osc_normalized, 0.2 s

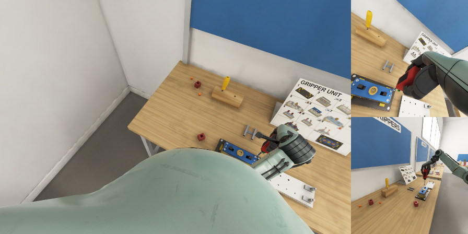R 468 -325 234, 0 -2 -100, 90 -44 1, 35, tips 16 27 148, 30 80 150, 9 82 150, -13 52 67. Base. Camera 96 16 942, 49 12 -86, 24 -97 0

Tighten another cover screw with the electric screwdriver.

[-0.002, -0.003, -0.003, 0.000, 0.000, 0.000, 0.64, 0.000, 0.000, 0.000, 0.000, 0.000, 0.000, 0.000, 0.000, 0.000, 0.000, 0.000, 0.000, 0.000, 0.000, 0.000]
